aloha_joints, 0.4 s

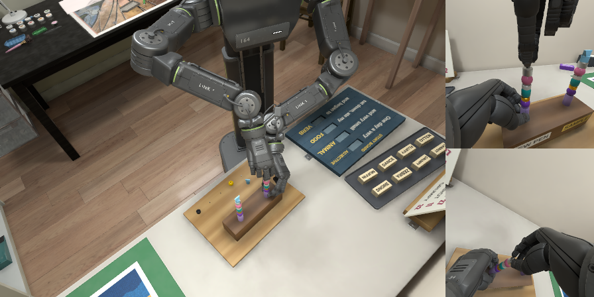R joints 106 36 -119 96 63 -53 74, 609 -148 184, 0 0 -100, 100 0 0, 2, tips 13 32 105, 20 47 105, 5 47 105, -9 34 55, -18 33 50. L joints 62 0 -89 71 7 -61 134, 608 -144 81, 36 -57 -74, -88 -48 -5, 10, tips 13 -28 104, 18 -51 105, 5 -49 104, -9 -36 47, -18 -35 43. Torso joints 719. Base. Camera 1081 -286 906, -64 5 -77, 23 97 -13
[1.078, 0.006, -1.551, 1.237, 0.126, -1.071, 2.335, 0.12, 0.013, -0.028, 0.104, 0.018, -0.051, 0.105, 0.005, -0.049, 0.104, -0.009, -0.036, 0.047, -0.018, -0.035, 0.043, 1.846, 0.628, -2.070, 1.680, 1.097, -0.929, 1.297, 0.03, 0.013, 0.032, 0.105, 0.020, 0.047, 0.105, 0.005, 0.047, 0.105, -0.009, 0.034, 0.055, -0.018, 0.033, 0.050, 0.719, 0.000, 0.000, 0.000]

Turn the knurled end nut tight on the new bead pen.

[1.078, 0.004, -1.551, 1.235, 0.124, -1.069, 2.337, 0.10, 0.013, -0.027, 0.104, 0.018, -0.052, 0.105, 0.005, -0.050, 0.103, -0.009, -0.036, 0.046, -0.018, -0.035, 0.043, 1.846, 0.628, -2.070, 1.680, 1.097, -0.928, 1.297, 0.27, 0.013, 0.022, 0.105, 0.020, 0.057, 0.105, 0.005, 0.057, 0.105, -0.009, 0.034, 0.056, -0.018, 0.033, 0.051, 0.719, 0.000, 0.000, 0.000]
